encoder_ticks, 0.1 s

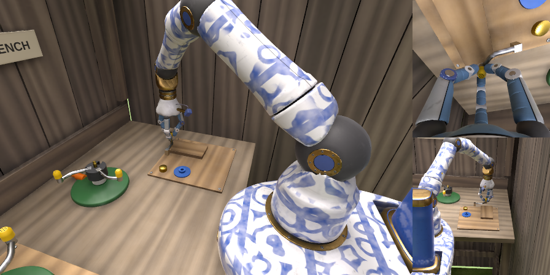R joints 21 50 -24 83 23 52 -92, 499 -319 73, 0 0 -100, 76 65 0, 13, tips 0 -14 146, 13 7 146, -12 7 146. Torso joints 593. Base. Camera 189 354 506, 21 -83 -52, -97 -26 3
2282,2614,1774,2991,2309,2643,1002,13,0,-14,146,13,7,146,-12,7,146,593,0,0,2048

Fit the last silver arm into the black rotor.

2240,2608,1773,2957,2296,2685,1050,0,0,-7,143,4,2,141,-3,1,142,593,0,0,2048
